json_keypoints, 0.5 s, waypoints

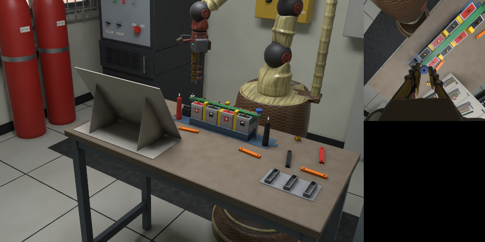R 412 -241 201, 0 1 -100, 75 66 1, 22. Base. Camera 1799 413 713, -80 -42 -42, -47 88 2
{"arm": {"points": [411.5, -241.3, 320.7, 396.0, -254.4, 200.6, 427.4, -226.6, 200.8]}, "base": [0.0, 0.0, 0.000]}

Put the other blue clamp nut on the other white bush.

{"arm": {"points": [412.7, -260.9, 285.8, 401.3, -272.2, 166.0, 423.5, -251.9, 165.7]}, "base": [0.0, 0.1, 0.000]}
